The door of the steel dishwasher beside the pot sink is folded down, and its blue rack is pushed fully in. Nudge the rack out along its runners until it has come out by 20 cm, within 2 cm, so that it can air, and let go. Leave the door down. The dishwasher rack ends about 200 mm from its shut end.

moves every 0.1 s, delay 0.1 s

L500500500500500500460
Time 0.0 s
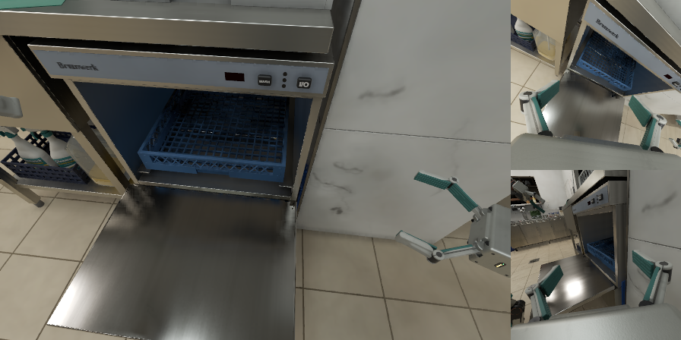C551 R579599308416507554554493584144e632600189 L406553313521573565595469504144e340548220

L502505504499498498460
L505512510497495496460
L510523518494491492460
L514532525492488490460
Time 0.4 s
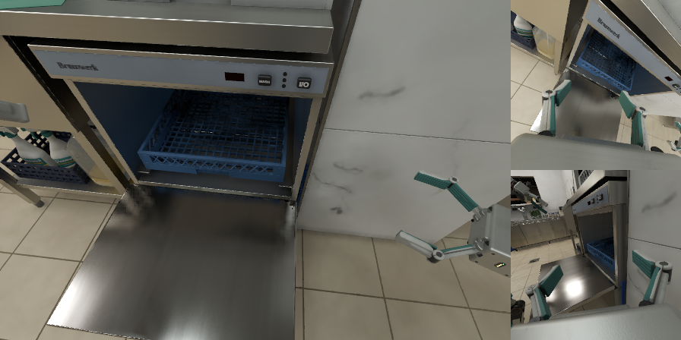C551 R579599308416507555554493584144e632600189 L407556316521574564593465509092e340547222

L518540532491486488469
L520547537491485487500
L522551540491484487500
L522553541491484487500
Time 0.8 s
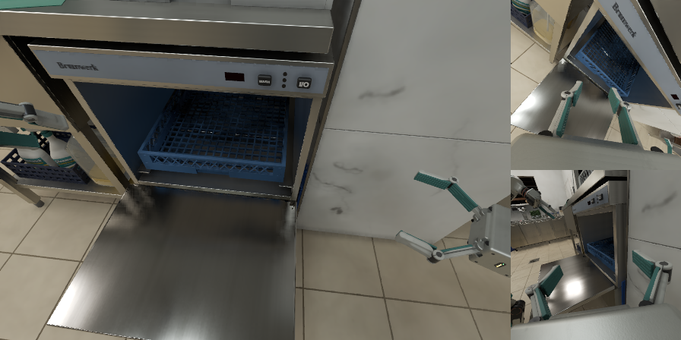C551 R579599308416507555554493584144e632600189 L413570327522578559585455528061e340537232

L523554541491484487500
L523555541491485487500
L524555540491485486500e522466559
Re501500500 L524555540491485486500e526478560
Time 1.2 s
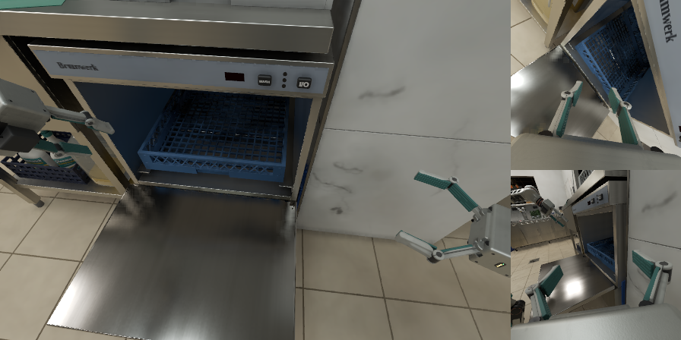C551 R579599308416507555554493584144e632600189 L421588341523581554571448548061e345521249

L525555540491484486500e530490559
L525555540491484486500
L526556539491485486500
L525557538491485486500
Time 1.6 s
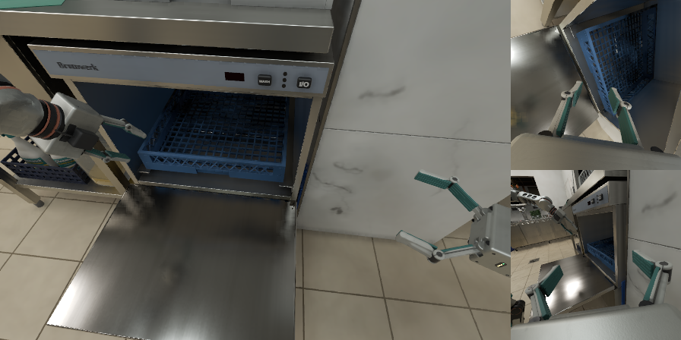C551 R579599308416507555554493584144e632600188 L429606354526583549553445565061e355519269

L525556538491485486500
L525556537491484486500
L526557537491484487500
L526557536491484487500
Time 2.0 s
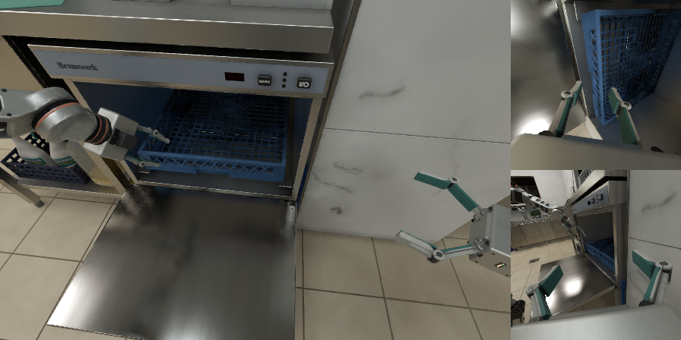C551 R579599308416507555554493584144e632600189 L437625366530584545532447578061e367526284

L525555534492485488500
L522551531493487489500
L519544526496491492500
L516537522498495495500
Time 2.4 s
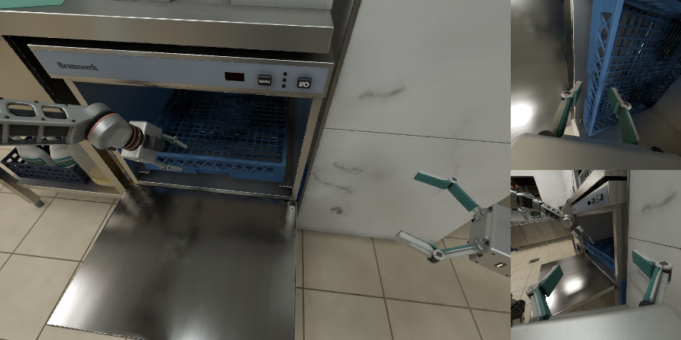C551 R579599308416507554554493584144e632600188 L444642376534584542514452586061e379539294

L513529517
L510523514
L507515509
L503508505
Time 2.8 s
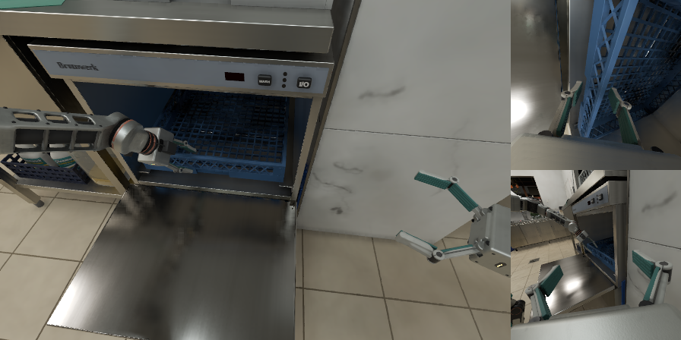C551 R579599308416507554554493584144e632600188 L448650381535584542511452587061e386546297

hold
hold
L500501500
hold
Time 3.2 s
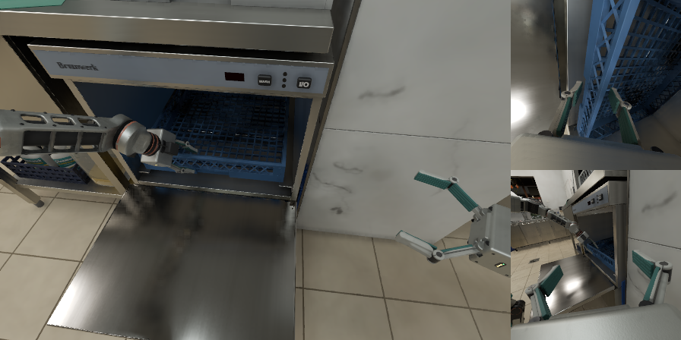C551 R579599308416507554554493584144e632600189 L448651382535584542511452587061e387547297

L500501500500500500460
L500500500500500500460
L500500500500500500460
L500500500500500500460
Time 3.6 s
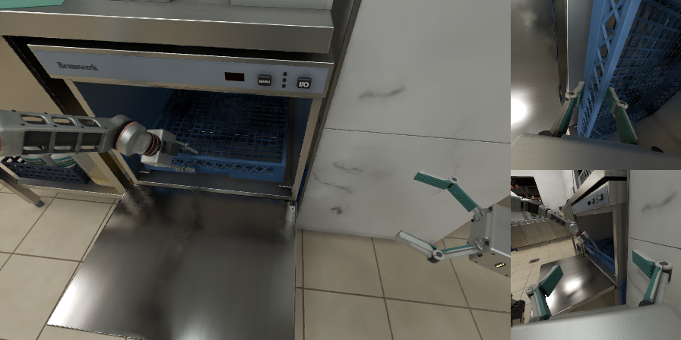C551 R579599308416507554554493584144e632600189 L448651382535583542511451587025e387547297

L500500500500500500475
hold
L499500499
L499501494
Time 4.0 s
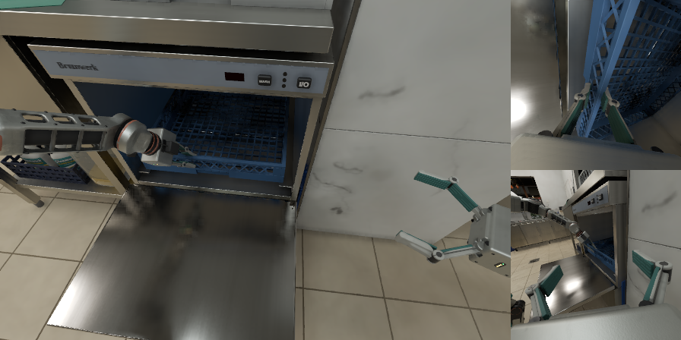C551 R579599308416507554554493584144e632600189 L448651382535584541510453588023e387547298

L498501487e490496495
L496501478e484493492
L495501470e479492489
L494501462e474493485
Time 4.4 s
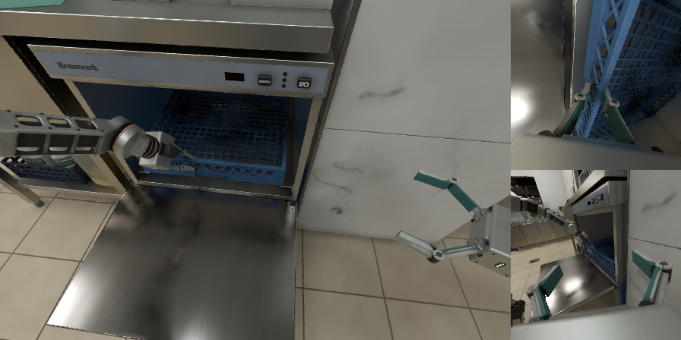C551 R579599308416507554554493584144e632600188 L448651376535584541510453588023e384545296

L493501455
L493501451
L492501449
L492501449
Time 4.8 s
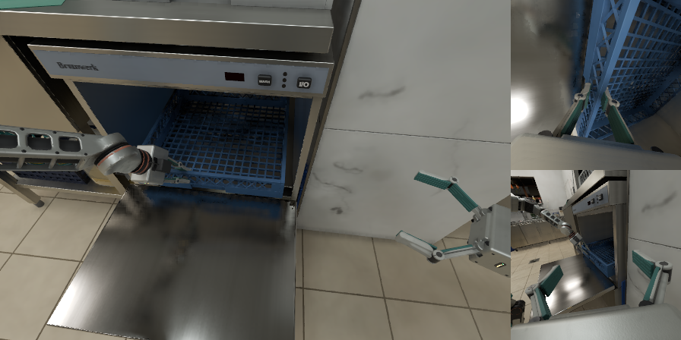C551 R579599308416507554554493584144e632600188 L446651361534584542510453587023e374544289

L492501449
L492501449
L492501450
L493501454
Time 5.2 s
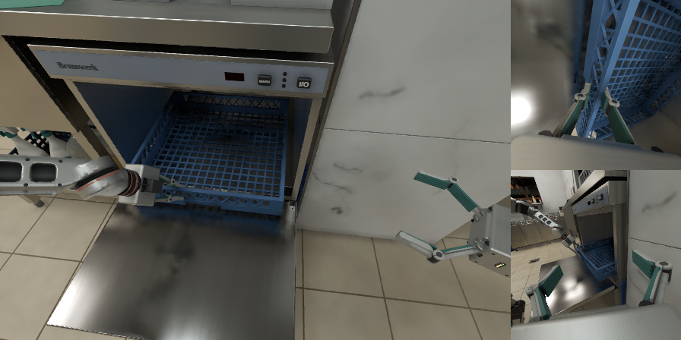C551 R579599308416507554554493584144e632600188 L444651345534584542510453587022e364546280

L494501460
L495501469
L496501476
L497501486
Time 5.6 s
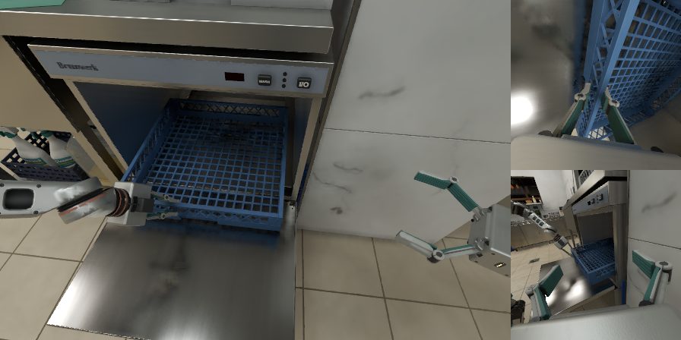C551 R579599308416507554554493584144e632600189 L442651334534584541510453588022e359548273

hold
L498501497
hold
hold
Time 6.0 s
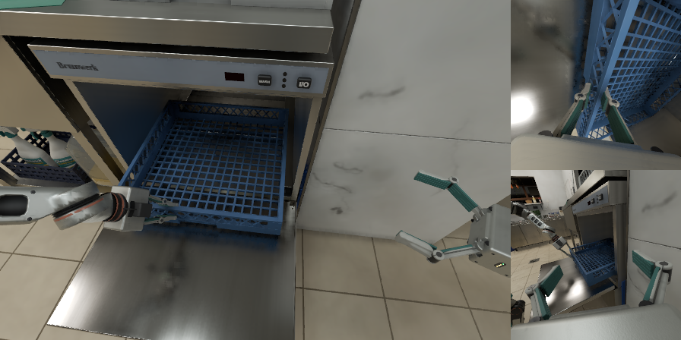C551 R579599308416507554554493584144e632600189 L442651332534584541511453588022e358548272

L500500500500500500500
hold
hold
hold
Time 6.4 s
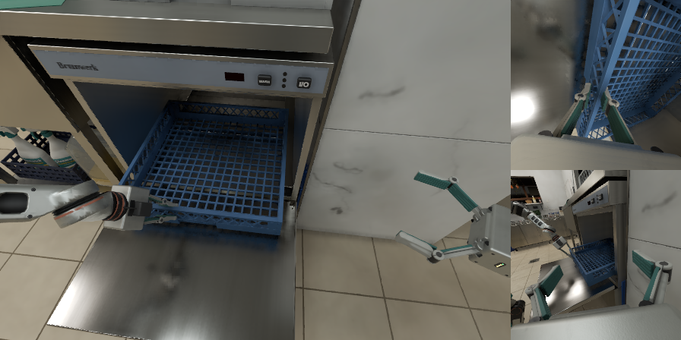C551 R579599308416507554554493584144e632600188 L442651332534585540510455588022e359547273

hold
L500500500500500500500
hold
hold
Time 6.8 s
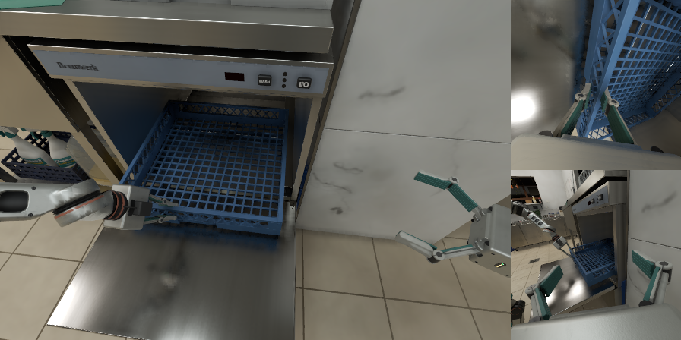C551 R579599308416507554554493584144e632600188 L442651332534586538510456589021e359546274

hold
L500500500502500500539
hold
hold
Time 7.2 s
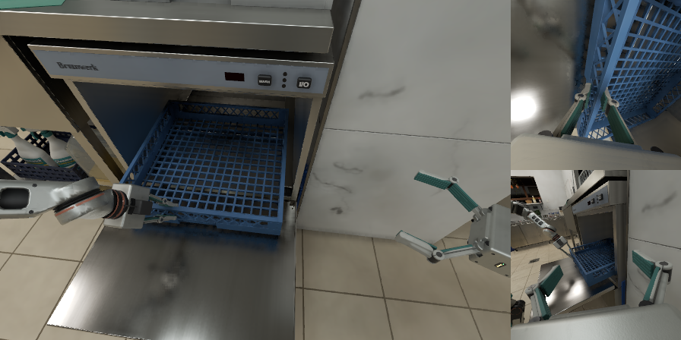C551 R579599308416507554554493584144e632600188 L442651332534586539511456589039e359547274

hold
hold
hold
L499498499502500500540
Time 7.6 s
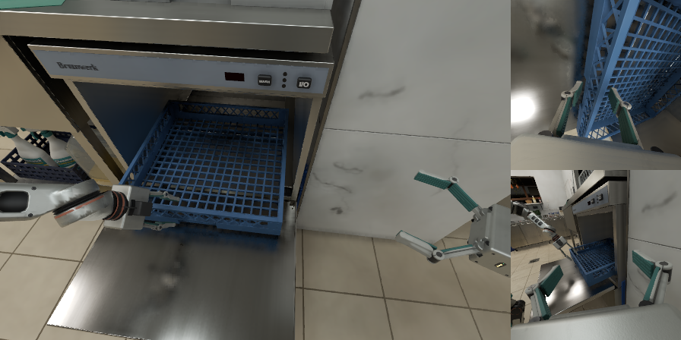C551 R579599308416507554554493584144e632600189 L442651332534585540511455589060e359547273

L496491495504501499540
L493481490504501499540
L491467486502501500540
L493455483501500500540
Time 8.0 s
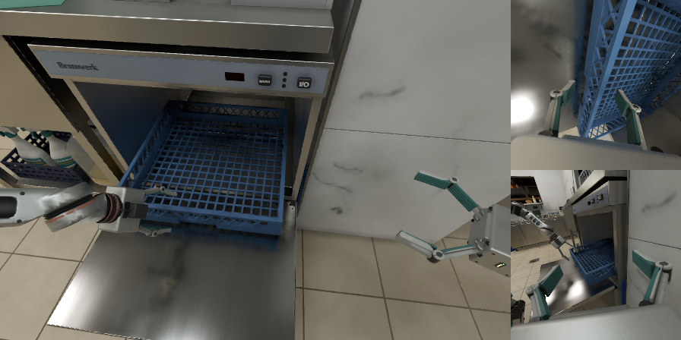C551 R579599308416507554554493584144e632600188 L440646330535584542511452587101e355545268

L496448483500500500540
L499447483500500500528
L502451486
L503457488
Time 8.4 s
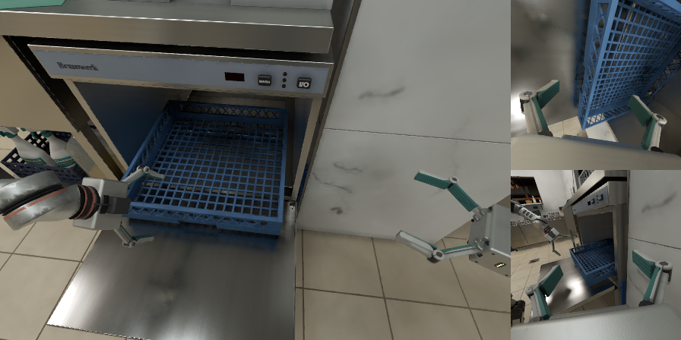C551 R579599308416507554554493584144e632600189 L439629324535583543511451587144e349538261

L504466492
L503475494
L502486497
hold
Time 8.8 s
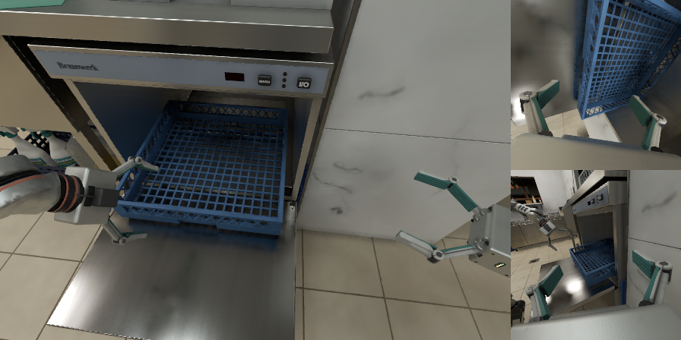C551 R579599308416507554554493584144e632600189 L440619322535584543511451587144e347535258

hold
hold
hold
hold
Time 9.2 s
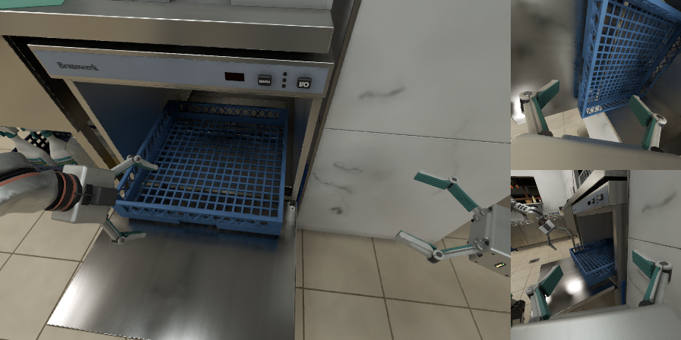C551 R579599308416507554554493584144e632600189 L440619322535584542511451587144e347535257

hold
hold
hold
hold
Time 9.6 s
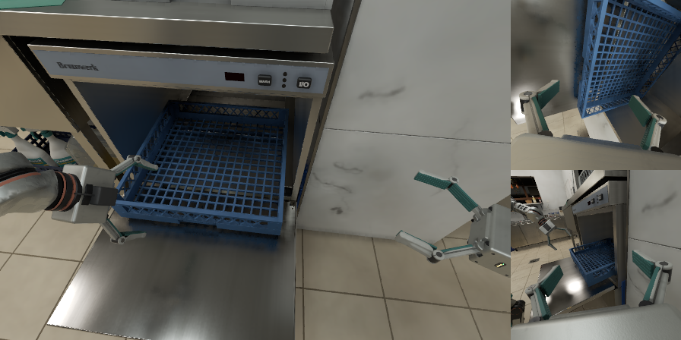C551 R579599308416507554554493584144e632600189 L440619322535584543511451587144e347535257

hold
hold
hold
hold
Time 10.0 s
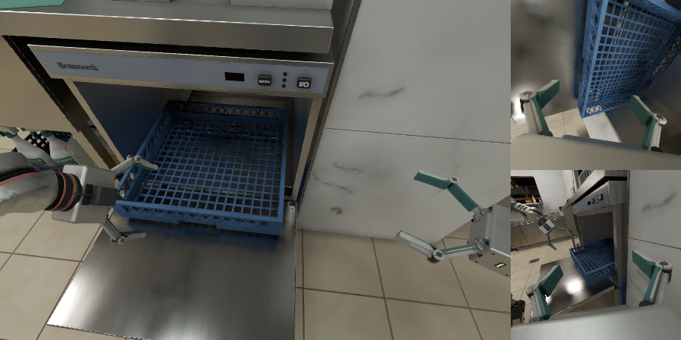C551 R579599308416507554554493584144e632600189 L440619322535584542511451587144e347535257

hold
hold
hold
hold
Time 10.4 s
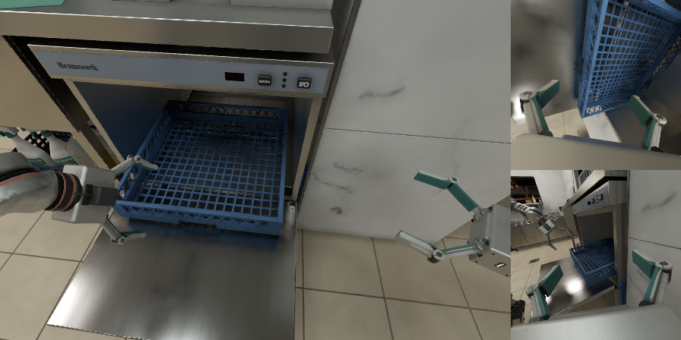C551 R579599308416507554554493584144e632600189 L440619322535584542511451587144e347535258

done
